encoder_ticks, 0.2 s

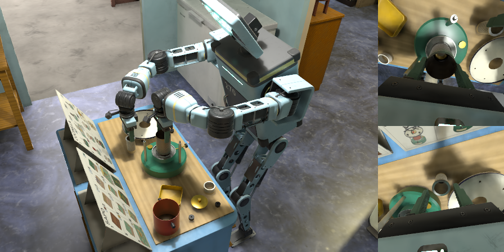R joints 101 19 -91 63 86 -84 44, 599 -138 120, 0 0 -100, 0 -100 0, 60. L joints 114 11 -100 86 -84 82 -105, 482 0 184, 0 0 -100, 2 -100 0, 67. Torso joints 472. Base. Camera 937 1118 1247, -36 -68 -64, -89 45 2
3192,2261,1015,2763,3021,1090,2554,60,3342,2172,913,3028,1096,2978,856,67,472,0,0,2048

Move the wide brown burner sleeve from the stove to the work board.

3200,2263,1020,2768,3026,1078,2556,60,3370,2173,916,3028,1124,2990,851,57,473,0,0,2048
